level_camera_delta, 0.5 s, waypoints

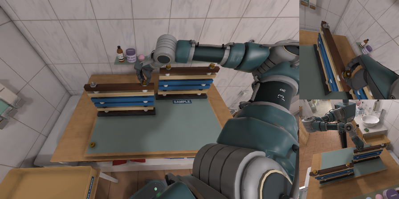R -26 375 437, 0 100 1, -64 -1 76, 16, tips 12 32 123, 24 63 125, 5 64 125, -10 43 55, -22 42 50. Base. Head -32 50. Camera 1519, 0 76 65, 100 0 0

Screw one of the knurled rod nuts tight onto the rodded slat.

R499499501500588501484t513529488i497484494m500486494r500500500l500500501 B500500499
